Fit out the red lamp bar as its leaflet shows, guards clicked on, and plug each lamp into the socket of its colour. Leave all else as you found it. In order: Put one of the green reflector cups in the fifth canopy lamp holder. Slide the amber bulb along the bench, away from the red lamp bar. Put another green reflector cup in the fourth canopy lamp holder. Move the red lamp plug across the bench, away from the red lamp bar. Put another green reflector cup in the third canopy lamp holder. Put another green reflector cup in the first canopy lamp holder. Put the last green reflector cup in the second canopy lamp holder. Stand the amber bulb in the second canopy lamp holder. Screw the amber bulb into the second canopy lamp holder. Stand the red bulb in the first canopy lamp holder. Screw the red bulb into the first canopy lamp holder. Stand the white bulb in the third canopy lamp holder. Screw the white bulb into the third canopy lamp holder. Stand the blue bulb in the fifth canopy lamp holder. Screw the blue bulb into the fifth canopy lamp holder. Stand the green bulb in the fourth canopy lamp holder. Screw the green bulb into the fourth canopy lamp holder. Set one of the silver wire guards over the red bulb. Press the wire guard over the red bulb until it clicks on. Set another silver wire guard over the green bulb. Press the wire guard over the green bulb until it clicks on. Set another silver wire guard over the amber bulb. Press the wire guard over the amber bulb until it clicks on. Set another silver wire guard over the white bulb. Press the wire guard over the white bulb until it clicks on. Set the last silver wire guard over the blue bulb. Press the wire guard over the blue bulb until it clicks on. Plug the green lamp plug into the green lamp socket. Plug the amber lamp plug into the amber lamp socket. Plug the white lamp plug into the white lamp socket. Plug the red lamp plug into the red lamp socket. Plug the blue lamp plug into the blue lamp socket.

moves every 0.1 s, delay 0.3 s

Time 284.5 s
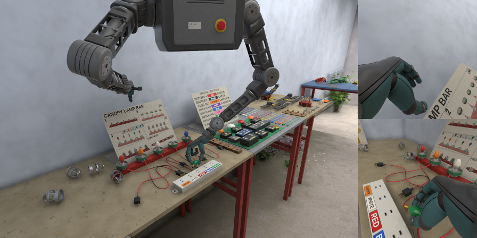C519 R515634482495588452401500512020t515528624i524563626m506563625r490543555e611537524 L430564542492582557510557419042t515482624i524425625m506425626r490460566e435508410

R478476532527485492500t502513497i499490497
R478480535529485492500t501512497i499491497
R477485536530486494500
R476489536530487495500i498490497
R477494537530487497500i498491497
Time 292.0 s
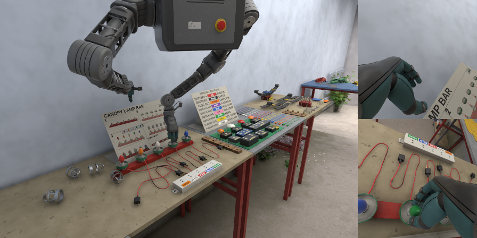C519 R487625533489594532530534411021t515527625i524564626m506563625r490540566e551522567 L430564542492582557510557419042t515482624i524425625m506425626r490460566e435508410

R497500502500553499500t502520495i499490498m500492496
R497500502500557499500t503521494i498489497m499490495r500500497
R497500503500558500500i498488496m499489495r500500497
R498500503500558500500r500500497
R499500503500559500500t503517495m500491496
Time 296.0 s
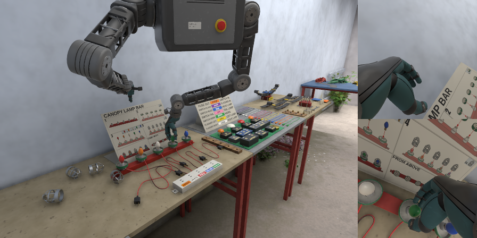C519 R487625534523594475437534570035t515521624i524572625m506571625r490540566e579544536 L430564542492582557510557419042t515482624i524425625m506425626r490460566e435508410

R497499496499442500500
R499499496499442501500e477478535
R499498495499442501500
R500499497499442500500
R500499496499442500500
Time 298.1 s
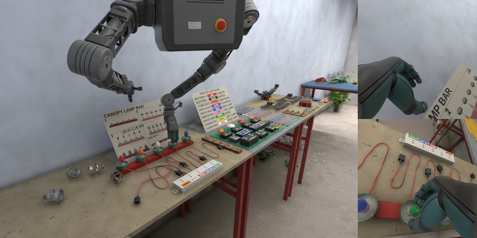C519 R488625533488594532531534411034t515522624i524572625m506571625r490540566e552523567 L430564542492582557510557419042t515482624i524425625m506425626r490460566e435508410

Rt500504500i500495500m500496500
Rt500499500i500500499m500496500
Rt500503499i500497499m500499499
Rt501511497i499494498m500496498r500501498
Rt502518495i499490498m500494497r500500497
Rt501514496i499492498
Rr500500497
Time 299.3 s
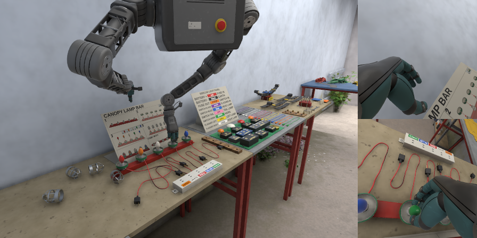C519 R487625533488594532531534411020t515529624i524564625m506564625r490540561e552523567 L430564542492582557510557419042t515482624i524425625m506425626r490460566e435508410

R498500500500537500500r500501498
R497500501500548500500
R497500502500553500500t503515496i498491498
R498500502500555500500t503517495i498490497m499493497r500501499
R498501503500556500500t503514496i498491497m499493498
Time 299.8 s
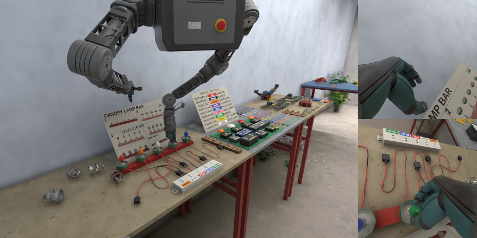C519 R487625533501594534496534406020t515529624i524564625m507564625r490541558e555525566 L430564542492582557510557419042t515482624i524425625m506425626r490460566e435508410

R499501503500556500500t502513496m500494498r500501499
R499501503500556499500t503515496i498490497m500493498r500501499
R500501504500556499500t503517495i498489497m500493497
R501501504500556500500t503518494m499492497
R502501504500555500500e519517469
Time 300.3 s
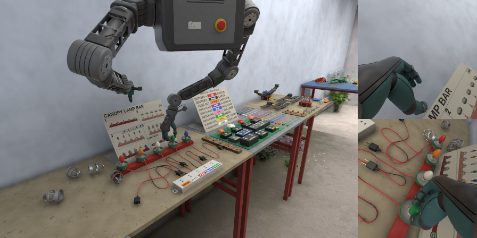C519 R487625533528594519421534449019t515529624i524564625m506563625r490542556e568531561 L430564542492582557510557419042t515482624i524425625m506425626r490460566e435507410

R502501504500555499500e514516467
R503501504501556499500e509515464
R504501503501556499500e506514461
R504501503501556499500e501512461
R505502502501556499500e497510461
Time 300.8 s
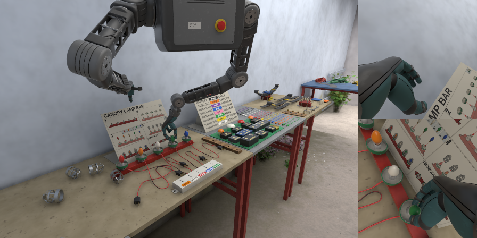C519 R487625534531594486413534535019t516530624i524564626m505563625r490543556e578540547 L430564542492582557510557419042t515482624i524425625m506425626r490460566e435508410

R505502502501556499500e493508462
R505502501500555499500t500518494m501494497e489507463
R505502500500555499500e486505463
R506502499501556499500e483503464
R506501499501555499500e480500466
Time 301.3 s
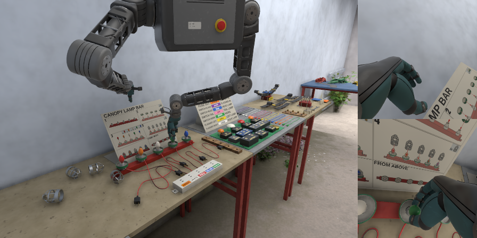C519 R487624534506594466480534592019t516529624i524564625m505562624r490543556e579546527 L430564541492582557510557419042t515482624i524425625m506425626r490460566e435508410

R505501498500553499500e479499469
R505502498500544499500t501520494m499495499e481498475
R504502499500532499500e486498487
R503501499500519499500e493499497
R503501500
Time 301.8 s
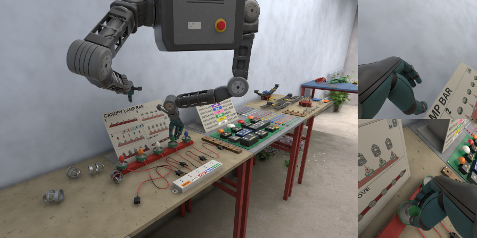C519 R487624534476594474562535570019t515528624i524563625m507561624r490543556e571547510 L430564542492582557510557419042t515482624i524425625m506425626r490460566e435508410

R503502500500502499500
hold
hold
R502501501500497500500t501516496i499494498m500497499
R502501501500493500500t500505499i500498500m500499500
R501501502500481500500t500499500i500501500m500501500
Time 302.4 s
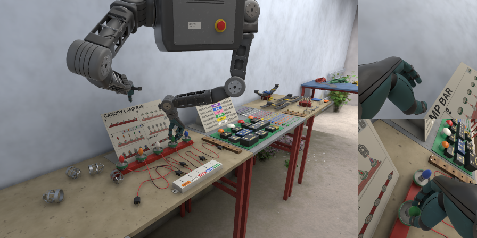C519 R487624534471594481577535553019t515528624i523562625m506561624r490543556e567546506 L430564542492582557510557419042t515482624i524425625m506425626r490460566e435508410

R500501502500468500500t500497500i500503500m500504500
R498501503499454500500t499496500i500506500m500506500e519501528
R496500502499446501500t499495499i500509500m500509500r500498504
R494499503499441501500m500507501r500497506
R494499500500441501500t500499500i500504500m500505501r500497507e518496539
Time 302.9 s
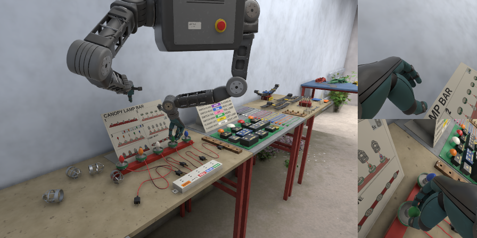C519 R488625534477594475564534569024t516524625i524563625m506562624r490543556e570547509 L430564542492582557510557419042t515482624i524425625m506425626r490460566e435508410

R495499500500441501500t500502500r500499506e515494542
R496499500499441501500r500500504e511492542
R496499498499441501500r500501503e507490540
R495499498499442501500e502488540
R496499497500442501500e497486540
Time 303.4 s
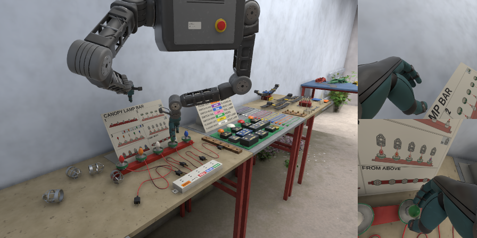C519 R487625534508594467479534592036t515520624i524572625m506571625r490540563e578546527 L430564542492582557510557419042t515482624i524425625m506425626r490460566e435508410

R496498497500442500500e492484540
R498499496499442500500e487482539
R498499496499442500500e482481538
R499499496499442501500
R499499496499442501500
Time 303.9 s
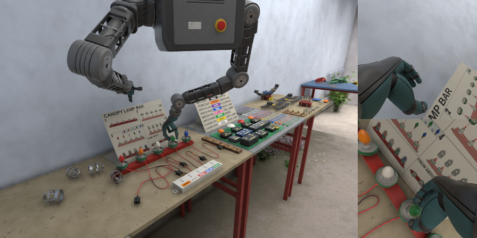C519 R487625534532594490411534530035t515522624i524572625m506571625r490541566e578540547 L430564542492582557510557419042t515482624i524425625m506425626r490460566e435508410

R500499496499442500500
R501499497500442500500
R501499497500442500500
R502499497499442500500
R502499498499443500500
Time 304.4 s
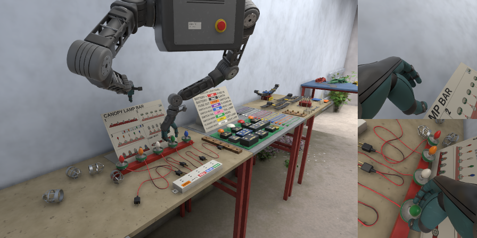C519 R487625533526594522427534441035t515522624i524572625m506571625r490541566e567530563 L430564542492582557510557419042t515482624i524425625m506425626r490460566e435508410

R503500499500447500500
R502500500500459500500
R501500500500473500500
R501500500500487500500
R501501500500495500500
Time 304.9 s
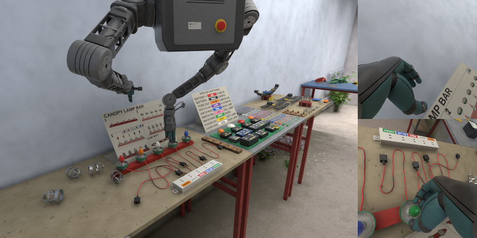C519 R487625533496594534508534406035t515522624i524572625m506571625r490541566e554523567 L430564542492582557510557419042t515482624i524425625m506425626r490460566e435508410

hold
hold
hold
Rt500504500i500495500m501495500
hold
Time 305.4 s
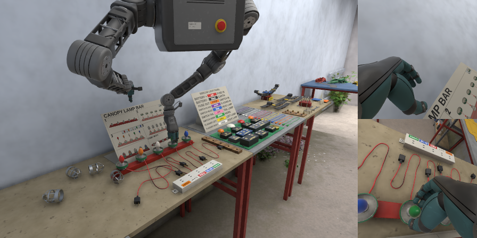C519 R487625533488594532532534412035t515522624i524572625m506571625r490541566e551522567 L430564542492582557510557419042t515482624i524425625m506425626r490460566e435508410

Ri500495500m500495500
Rt500503500i500495500m500494500
Rt500503500i500495500m500495500
Rt500503500i500497500m500494500
Rt500504500i500500499m500500499
Rt500504499i499496499m500497498
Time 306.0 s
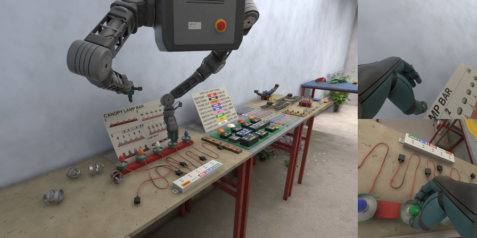C519 R487625533488594532531534411025t515526624i524566626m506565626r490541566e551522567 L430564542492582557510557419042t515482624i524425625m506425626r490460566e435508410

Rt501513496i499491497m499492496r500500498
Rt502521493i498486496m499487495r500500497
Rt503523492i498486496m499487495
R500499501t503523492i498486496r500500497
Rr500500497
hold
R500500501500504500500r500500497
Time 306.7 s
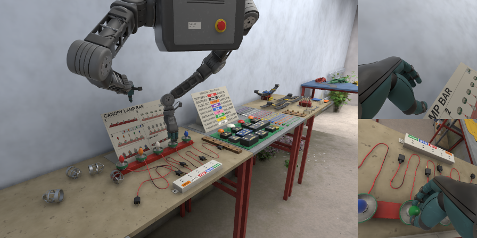C519 R487625533488594532531534411018t515529624i524563625m506561625r490541563e551522567 L430564542492582557510557419042t515482624i524425625m506425626r490460566e435508410

R499500501500511500500
R499500501501523500500
R498500501501537500500r500501498
R497500502500548500500
R497500503500554500500
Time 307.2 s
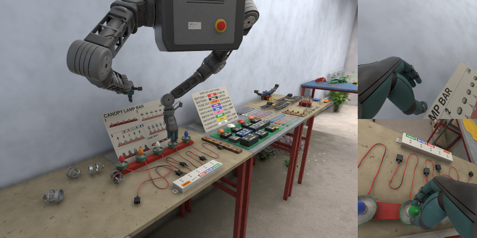C519 R487625533490594532526534409018t515530624i524563625m506561625r490541559e552523567 L430564542492582557510557419042t515482624i524425625m506425626r490460566e435508410

R498500503500556499500r500501498
R499500504500556499500
R499500504500556500500
R500500504501556500500
R501500504501556499500
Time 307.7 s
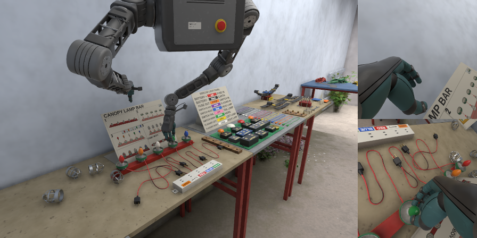C519 R487625533516594530454534418017t514530624i524563626m506561625r490542557e562528565 L430564542492582557510557419042t515482624i524425625m506425626r490460566e435508410

R502501504500556499500
R503501504500557499500
R503501504501557499500e515516465
R504501503501556499500e510515464
R505501503501556499500e506514462
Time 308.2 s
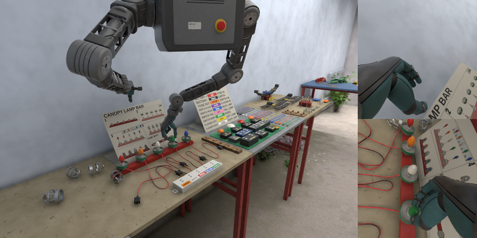C519 R486625534534594503406534490017t514530624i524563626m506561625r490542556e575536554 L430564542492582557510557419042t515482624i524425625m506425626r490460566e435508410

R505501502500556499500i497485495m500490496r500501500e502513460
R505501501500556499500e497511461
R505501500500556499500e493509461
R505501500500556499500e489507462
R505501499500556499500e485505463
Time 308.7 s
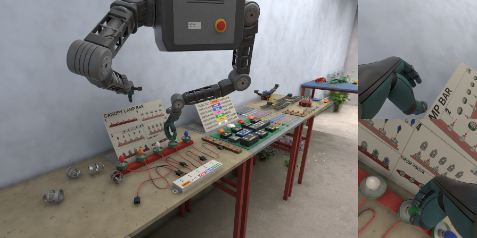C519 R487624534521594473439534572017t515530624i525563626m506560625r490543556e580544536 L430564542492582557510557419042t515482624i524425625m506425626r490460566e435508410

R505502499500555499500e482503464
R505502498500554499500e480501466
R505501497500553499500t505524491i497487495m500492496e479499469
R505501497500545499500
R504502497500533499500t510524491e487499486
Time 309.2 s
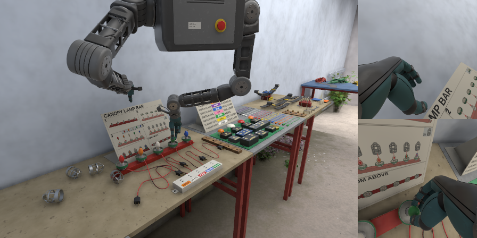C519 R487624534490594467525535590017t513529624i525562625m506559625r490543556e575547517 L430564542492582557510557419042t515482624i524425625m506425626r490460566e435508410

R503502498500519499500t513524492e493500496
R503501499500509499500
hold
Rt515525492m500493498
hold
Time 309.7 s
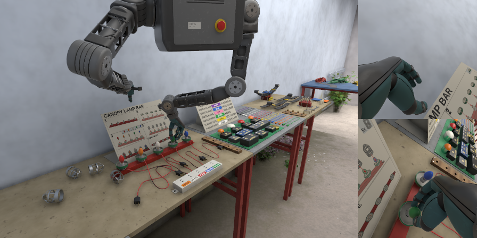C519 R487624534472594480576534556016t508529623i525560625m506560624r490543556e567547507 L430564542492582557510557419042t515482624i524425625m506425626r490460566e435508410

hold
R500502502500504501500e500500506
R500502501500509501500e499500509
R500502501500517500500t513525491i497488495m500496498e496500507
R500502501500522500500e494500507
R500501501499521500500t515525490e496500509
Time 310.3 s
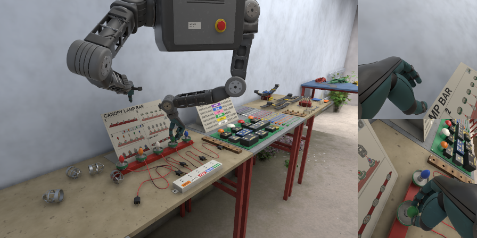C519 R488624533471594482578534552015t511529624i524560625m506557624r490543556e567547507 L430564541492582557510557419042t515482624i524425625m506425626r490460566e435508410

R500501502499515500500e498500511
R500501502500508500500
Rt518524491i497487496m499495498
hold
hold
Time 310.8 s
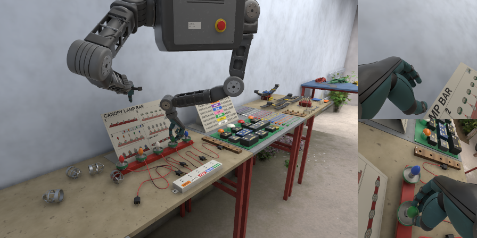C519 R488624533467594490590534526013t509530623i524560624m507557624r490543556e566547511 L430564541492582557510557419042t515482624i524425625m506425626r490460566e435508410

R499502505500500501500m500495497
R499502506
hold
Ri496486495m500500499 Lt500501501i499498501m500501499
Lt500507501i498490502m500510495
Lt500518501i495480501m499523480
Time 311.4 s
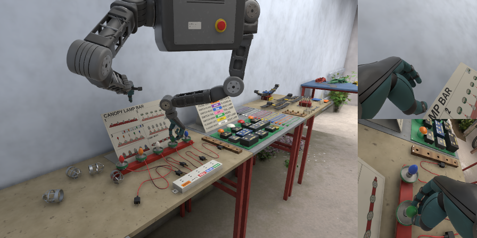C519 R488624532467594491591534524010t511530623i524561625m506551621r490543556e566547511 L430564541492582557510557419042t515482624i524425625m506425626r490460566e435508410

Ri498487495 Lt500525499i493475498m500529461
Lt500523498i494479497m501521456
Lt500515497i495488497m501508471
hold
Li499499500m500500496
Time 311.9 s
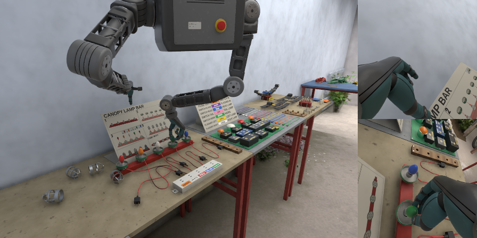C519 R488624532467594491591534524011t511531623i522561625m506552621r490543556e566547511 L430564541492582557510557419060t515502625i518402626m505453596r490460566e435508410

hold
Rt509512497i500494498
Rt500501500i500499500
Rt500498500i500502500m500502500
Rt501496500i499504500m500505501
Rt503491500i500512500m501517503r500499502
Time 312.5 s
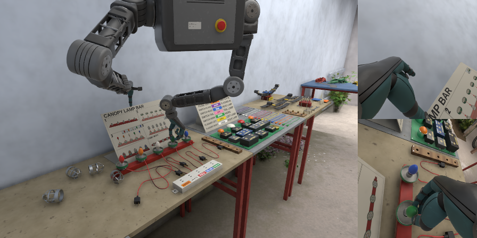C519 R488624532467594491591534524011t511530623i522561625m506552620r490543556e566547511 L430564541492582557510557419072t515512623i515394624m506456574r490460566e435508410

Rt505488500i501513500m501525504r500499505
Rt506489501m500520504r500499505
Rt504495501m500509502r500499505
Rt501501501i501501501r500499505
Rr500499504
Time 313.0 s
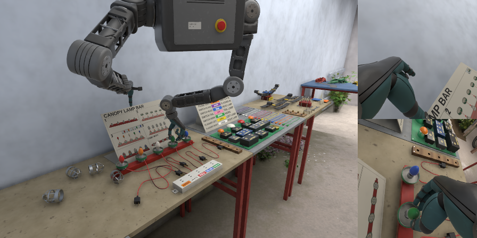C519 R488625534467594491591534524033t512520623i522571625m506566623r490542558e565547511 L430564542492582557510557419072t515513623i515394624m506456574r490460566e435508410

R500499500r500499503
R500497500t500502500r500499502
R500493500t500501500
R500489500
R501483501500499500500
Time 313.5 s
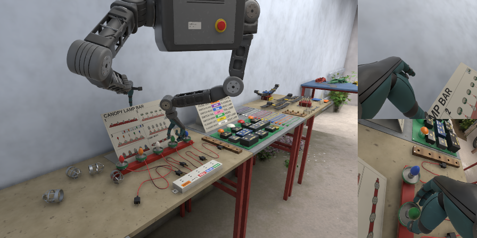C519 R488624534467594491591535524043t515517624i523575626m506575625r490541565e565547511 L430564542492582557510557419072t515513623i515394624m506456574r490460566e435508410

R503477502500496498500
R507470505501492496500e509501509
R511465509502487493500
R515464512504484492500
R515466512504483492500
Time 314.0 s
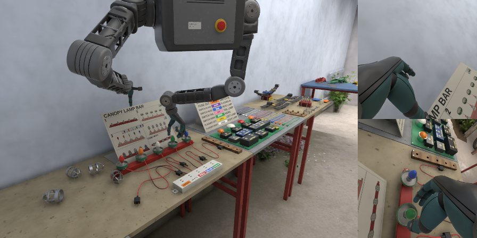C519 R488618534468594491590534526042t515518624i523575626m506575625r490540566e567547511 L430564542492582557510557419072t515513623i515394624m506456574r490460566e435508410

R515469511504482492500e510500506
R518469513505480491500e508500478
R525466515508476489500e514500465
R532464518510472488500e525498474
R537467524513470488500e540497494
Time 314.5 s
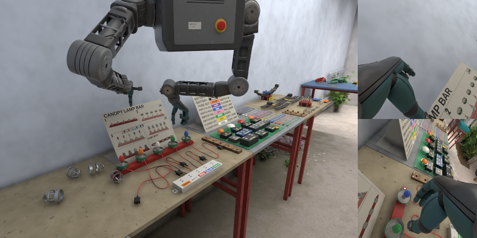C519 R496601539482598490584520551042t515518624i523575626m506575625r490540566e573547518 L430564542492582557510557419072t515513623i515394624m506456574r490460566e435508410

R541473527514469490500e551493500
R546481528515469491500e562487496
R549485530515470493500e571479498
R550487530516470494500e580468512
R550486531517470496500
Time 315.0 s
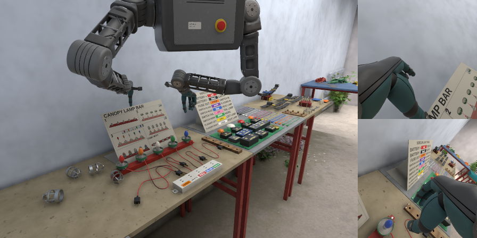C519 R512585550502600505553495585042t515518624i523575626m506575625r490540566e588546509 L430564542492582557510557419072t515513623i515394624m506456574r490460566e435508410

R549484530517470498500e583442525
R548483528516471500500e576432517
R546480526516471501500e567422514
R543478525515472503500e554417519
R536478522512476503500e538421528
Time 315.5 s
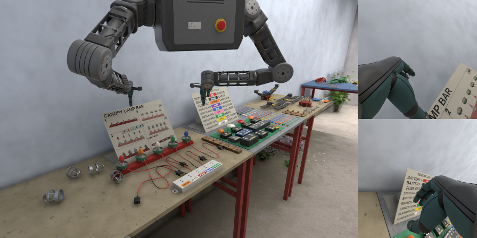C519 R537577567501594533503467594042t515518624i524575626m506575625r490540566e627528516 L430564542492582557510557419072t515513623i515394624m506456574r490460566e435507410

R527482517509481503500
R518488512507487503500
R512493507504492502500
R506497503502496501500
R502499502
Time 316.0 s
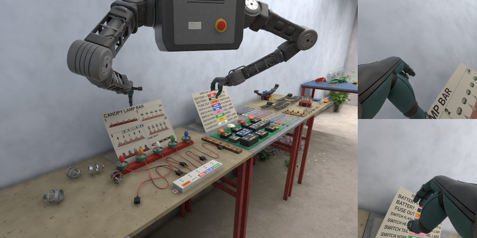C519 R556567579479584550467446577042t515518624i524575626m506575625r490540566e651490528 L430564542493582557510557419072t515513623i515394624m506456574r490460566e435507410

hold
hold
hold
hold
hold
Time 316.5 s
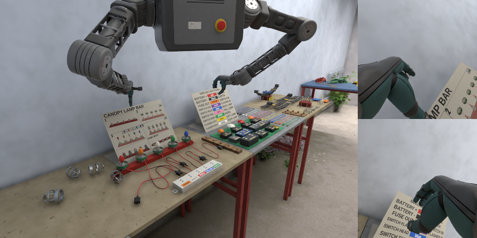C519 R559565581473582551462442572042t515518624i524575626m506575625r490540566e651482533 L430564542492582557510557419072t515513623i515394624m506456574r490460566e435508410

hold
B500499504
B501498513
B502496525
B503494536
B503492546
B504491556
B504489565
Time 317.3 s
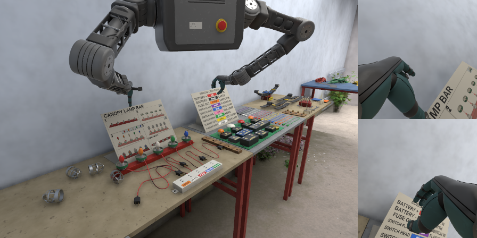C519 R556565583471582550460442571042t515518624i524575626m506575625r490540566e650482538 L429564539490582556512557419072t515513623i515394624m506456574r490460566e438508408

B504488572
B503486578
B503485582
B503484585
B502484586
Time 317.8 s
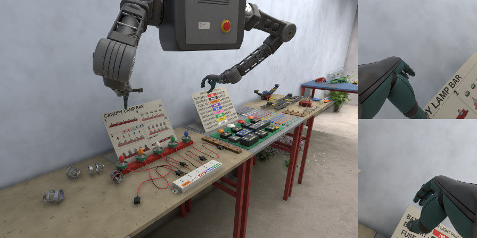C519 R540565592462582543447442562042t515518624i524575626m506575625r490540566e641482567 L424564524480582553528557423072t515513623i515394624m506456574r490460566e459507397

B500484586
B499485584
B499485580
B498487574
B497488567
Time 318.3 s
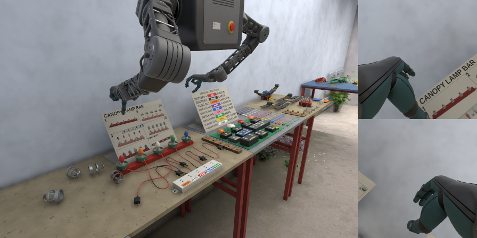C519 R515565598451582530431442544042t515518624i524575626m506575625r490540566e620482603 L424564499465582545549557435072t515513623i515394624m506456574r490460566e495507388

B497490560
B498491551
B498493540
B498496529
B499498518
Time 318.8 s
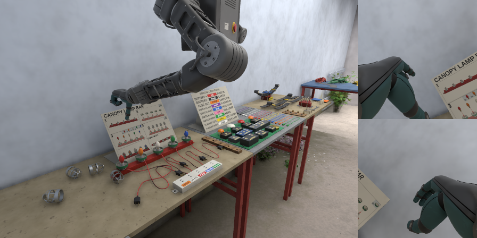C519 R495565596445582517422442525042t515518624i524575626m506575625r490540566e594482627 L431564477455582535564557449072t515513623i515394624m506456574r490460566e528508387

hold
hold
hold
hold
hold
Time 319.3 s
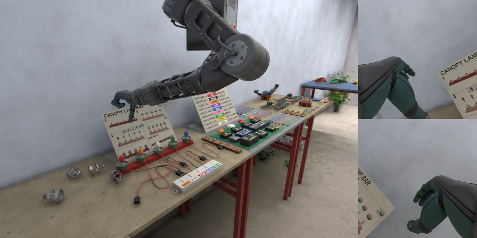C519 R487565593444582512420442518042t515518624i524575626m506575625r490540566e583482634 L435564469451582531569557455072t515513623i515394624m506456574r490460566e540508389

hold
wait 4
L500504499501498498500t500493502i500506502
L500510498502495496500t500482502i500517502
L500518496503491493500
L501525494504487489500t500493501i500508501
